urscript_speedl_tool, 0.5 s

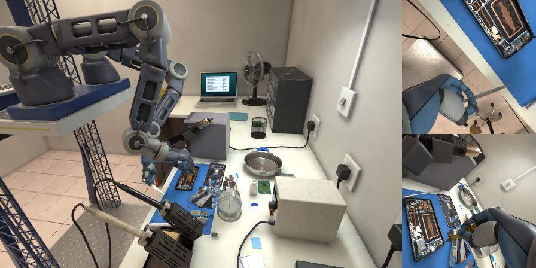R -77 422 555, 20 98 6, 94 -21 27, 0, tips 20 36 102, 20 49 106, 4 41 103, -9 32 50. L -234 493 572, -5 31 -95, 4 -95 -32, 0, tips 15 -31 90, 16 -42 92, 6 -37 58, -8 -35 50. Camera 516, -3 45 89, 100 6 0

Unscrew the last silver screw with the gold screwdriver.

speedl(in_tool([0.003, 0.005, 0.001, 0.01, -0.33, 1.56]), a=5) # right
rq_move(255) # right
set_thumb([0.000, 0.000, 0.000]) # right
set_index([0.000, 0.000, 0.000]) # right
set_middle([0.000, 0.000, 0.000]) # right
set_ring([0.000, 0.000, 0.000]) # right
speedl(in_tool([0.000, 0.000, 0.000, 0.00, 0.00, 0.00]), a=5) # left
rq_move(255) # left
set_thumb([0.000, 0.000, 0.000]) # left
set_index([0.000, 0.000, 0.000]) # left
set_middle([0.000, 0.000, 0.000]) # left
set_ring([0.000, 0.000, 0.000]) # left
